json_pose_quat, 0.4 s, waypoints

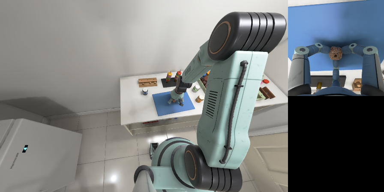R 395 -29 18, 0 0 -100, 37 93 0, 30, tips 0 -24 132, 20 12 132, -18 11 132. Base. Camera 35 211 731, 49 0 -87, 1 -100 0
{"arm": {"position": [0.395, -0.029, 0.018], "rotation": [0.001, 0.187, 0.982, 0.000], "gripper": 0.030, "thumb": [0.000, -0.024, 0.132], "index": [0.020, 0.012, 0.132], "middle": [-0.018, 0.011, 0.132]}, "base": [0.000, 0.000, 0.000]}

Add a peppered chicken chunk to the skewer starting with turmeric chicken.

{"arm": {"position": [0.424, -0.046, 0.060], "rotation": [0.003, 0.188, 0.982, 0.000], "gripper": 0.015, "thumb": [0.000, -0.023, 0.131], "index": [0.018, 0.010, 0.131], "middle": [-0.017, 0.009, 0.131]}}
